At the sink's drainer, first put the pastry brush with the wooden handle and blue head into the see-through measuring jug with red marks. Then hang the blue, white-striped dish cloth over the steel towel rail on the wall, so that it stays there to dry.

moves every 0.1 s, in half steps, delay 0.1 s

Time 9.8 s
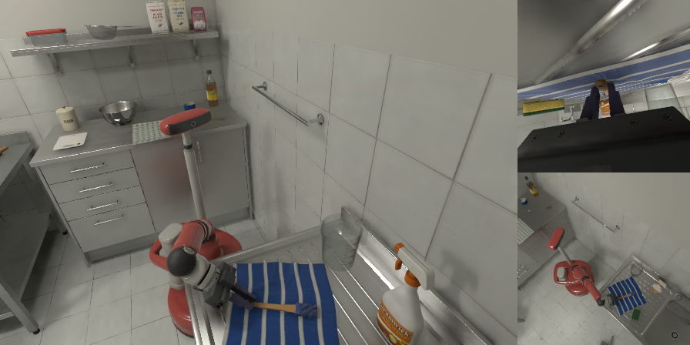C531 R487684375578561486517501599017e431691458

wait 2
R498480506491500496500
R496458509481500494500
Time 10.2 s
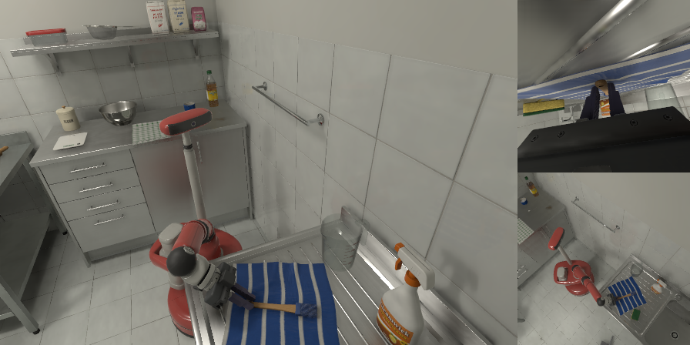C531 R487684375578561486517501599017e431691458

R496430516465500495500
R498414514452502500500
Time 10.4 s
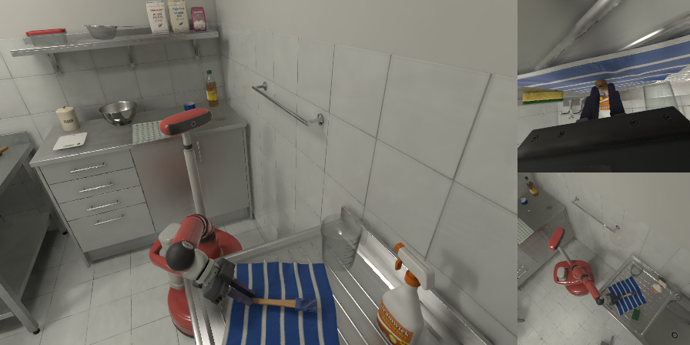C531 R487678376579558481517509598017e430686462

R500406515444502510500
R505408515443502518500
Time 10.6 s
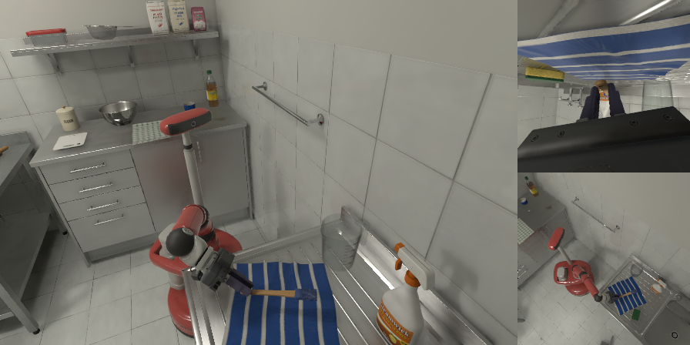C531 R487669377579554470517528595017e430680469

R507414516443502524500
R510418519442504526500
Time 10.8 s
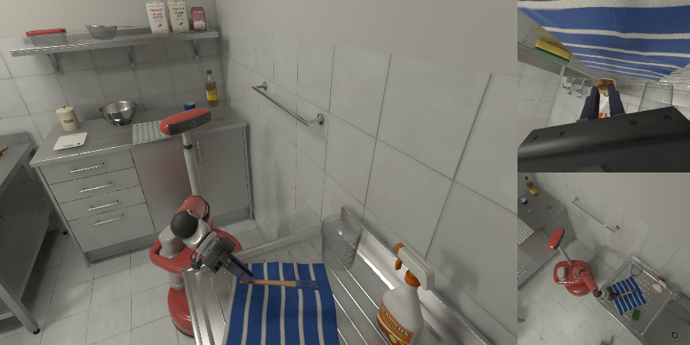C531 R487660378574553458515548587017e432677474

R510420523444504527500
R511424526446504528500
